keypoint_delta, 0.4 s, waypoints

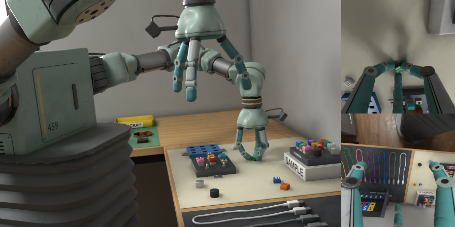R 58 88 726, 0 100 0, 37 0 93, 142, tips 0 -82 147, 71 41 147, -71 41 147. L 226 357 1135, 0 100 1, 48 1 -88, 18, tips 0 17 147, 15 -8 147, -15 -9 147. Base. Camera 374, -2 18 98, 100 9 0

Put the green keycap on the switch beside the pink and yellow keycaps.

R500500500 L500500500492500515508501485t500494496i491505495m508505495 B500500500
